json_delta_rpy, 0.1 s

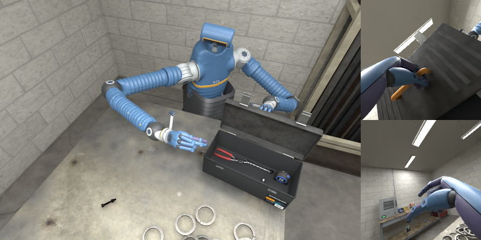R 787 -495 407, 58 81 -12, 65 -37 66, 38, tips 15 3 143, 15 79 142, 6 35 80, -9 31 71. L 694 -115 246, 54 -77 -35, -20 28 -94, 0, tips 15 -44 144, 22 -51 142, 5 -42 138, -10 -48 136. Camera 1226 -785 1086, -63 28 -72, 41 91 -1

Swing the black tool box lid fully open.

{"right": {"position": {"x": 5.3, "y": 17.1, "z": -2.3}, "rotation": {"roll": -5.2, "pitch": -2.9, "yaw": 1.4}, "grip": 0.32}, "left": {"position": {"x": -3.3, "y": 4.9, "z": -4.4}, "rotation": {"roll": -2.6, "pitch": -1.8, "yaw": 0.1}}}
